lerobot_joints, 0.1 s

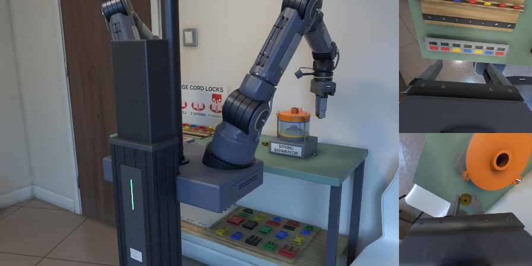R joints 2 20 -3 96 -21 64 -126, 455 -293 163, 0 1 -100, 77 64 0, 27. L joints 11 0 -16 105 -19 66 -20, 332 415 197, 0 0 -100, 0 -100 0, 110. Torso joints 477. Base. Camera -914 -741 442, 78 57 -24, 58 -81 -2
{"right_j1.pos": 2.3, "right_j2.pos": 19.9, "right_j3.pos": -3.3, "right_j4.pos": 96.2, "right_j5.pos": -20.6, "right_j6.pos": 63.7, "right_j7.pos": -126.3, "right_grip.pos": 24, "left_j1.pos": 10.9, "left_j2.pos": 0.4, "left_j3.pos": -15.7, "left_j4.pos": 105.2, "left_j5.pos": -19.5, "left_j6.pos": 66.5, "left_j7.pos": -19.9, "left_grip.pos": 100, "t1.pos": 477.2, "forward.pos": 0.0, "left.pos": 0.0, "turn_left.pos": 0.0}

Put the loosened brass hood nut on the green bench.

{"right_j1.pos": 4.0, "right_j2.pos": 25.5, "right_j3.pos": -7.5, "right_j4.pos": 96.0, "right_j5.pos": -19.8, "right_j6.pos": 56.1, "right_j7.pos": -112.1, "right_grip.pos": 16, "left_j1.pos": 10.9, "left_j2.pos": 0.3, "left_j3.pos": -15.7, "left_j4.pos": 105.3, "left_j5.pos": -19.5, "left_j6.pos": 66.5, "left_j7.pos": -19.9, "left_grip.pos": 100, "t1.pos": 477.2, "forward.pos": -0.1, "left.pos": -0.1, "turn_left.pos": 0.0}
